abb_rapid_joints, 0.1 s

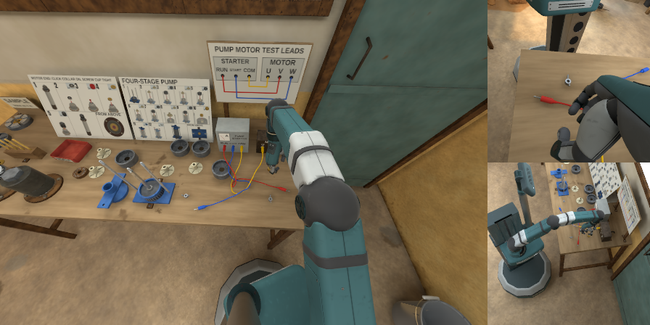R joints -75 52 56 95 -130, 235 534 95, 46 -6 -89, -77 -53 -36, 14, tips 17 27 107, 17 67 108, 7 44 74. Torso joints 528. Base. Head 70 56. Camera -36 240 667, 19 52 -83, 94 -34 0
MoveAbsJ [-75.5,52.3,55.6,94.6,-130.3], vmax, fine, tool0;
g_MoveTo 13.8;
Set_thumb [17.4,26.7,106.6];
Set_index [17.1,67.3,108.0];
Set_middle [6.6,43.6,73.6];
Set_torso [528.0];
Set_base [0.0,0.0,0.0];
Set_head [70.0,56.2];

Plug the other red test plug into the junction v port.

MoveAbsJ [-75.4,52.3,55.5,94.6,-130.4], vmax, fine, tool0;
g_MoveTo 13.9;
Set_thumb [17.3,26.5,106.9];
Set_index [16.9,67.3,107.9];
Set_middle [6.6,43.7,73.7];
Set_base [4.1,0.2,5.1];
